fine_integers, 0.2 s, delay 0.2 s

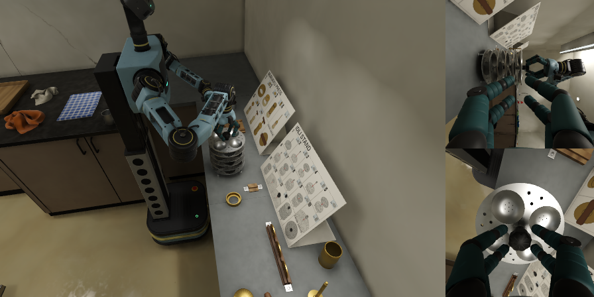R 361 -228 210, 0 0 -100, 93 38 0, 36, tips 19 -26 131, 19 26 131, -19 26 131, -19 -26 131. L 342 25 182, 18 -98 -5, -1 -5 100, 15, tips 19 15 131, 19 -16 131, -19 -16 131, -19 15 131. Base. Camera 256 -1080 945, 7 72 -69, 99 -14 -5
36084,-22771,21031,17526,26027,-25,3598,1858,-2611,13124,1857,2608,13076,-1857,2571,13056,-1857,-2589,13054,34160,2453,18183,16192,1376,1552,1479,1885,1544,13098,1857,-1555,13088,-1857,-1584,13113,-1857,1519,13146,0,0,0

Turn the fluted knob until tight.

36103,-22722,20986,2562,31288,6,3635,1828,-2610,13049,1857,2639,13082,-1857,2560,13015,-1857,-2619,13060,34161,2431,18189,16194,1374,1554,1475,1887,1605,13106,1857,-1530,13080,-1857,-1552,13112,-1857,1516,13151,0,-9,0
